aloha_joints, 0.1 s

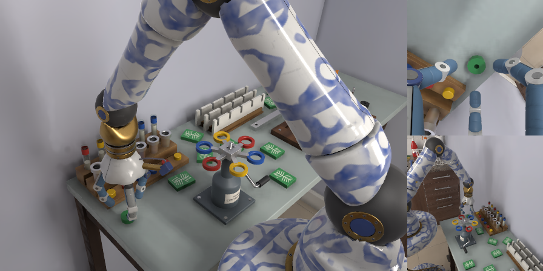R joints -16 38 -3 110 2 32 -86, 487 102 53, 1 0 -100, -14 99 -1, 56, tips 0 -36 146, 31 18 146, -31 18 146. Torso joints 533. Base. Camera -12 408 653, 55 -60 -58, -71 -70 5
[-0.274, 0.655, -0.046, 1.922, 0.041, 0.560, -1.506, 0.39, 0.000, -0.036, 0.146, 0.031, 0.018, 0.146, -0.031, 0.018, 0.146, 0.533, 0.000, 0.000, 0.000]

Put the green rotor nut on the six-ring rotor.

[-0.293, 0.668, -0.069, 1.921, 0.070, 0.550, -1.530, 0.33, 0.000, -0.032, 0.146, 0.027, 0.016, 0.146, -0.027, 0.016, 0.146, 0.534, 0.000, 0.000, -0.001]
